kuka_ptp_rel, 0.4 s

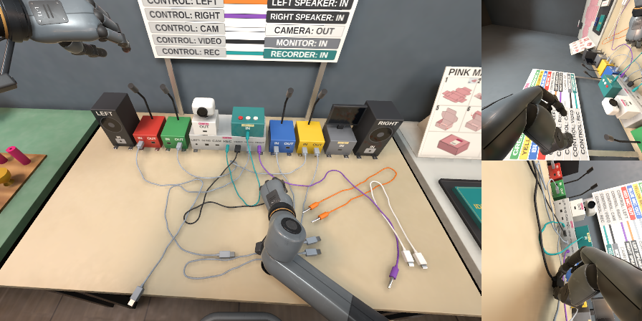R joints -6 28 -49 114 -49 -58 32, 479 -119 19, 51 -46 -73, 83 49 27, 4, tips 17 34 123, 25 65 125, 6 44 66, -13 42 58. L joints 82 109 -82 111 -22 26 75, 588 263 408, 75 -4 -66, -19 94 -28, 19, tips 17 -22 123, 26 -71 125, 6 -44 75, -13 -40 67. Torso joints 630. Base. Head 0 50. Camera 126 1 600, 64 0 -77, 0 -100 0

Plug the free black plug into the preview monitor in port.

R: PTP_REL {A1 -0.09, A2 -0.08, A3 -0.62, A4 -0.97, A5 -3.11, A6 -0.17, A7 0.99}
R: GRIP(0.0)
R: SET_index({index_x 0.1, index_y 1.6, index_z 0.1})
R: SET_ring({ring_x 0.1, ring_y -0.9, ring_z 1.5})
L: PTP_REL {A1 0.01, A2 0.05, A3 0.01, A4 0.06, A5 0.00, A6 -0.01, A7 0.01}
L: GRIP(18.1)
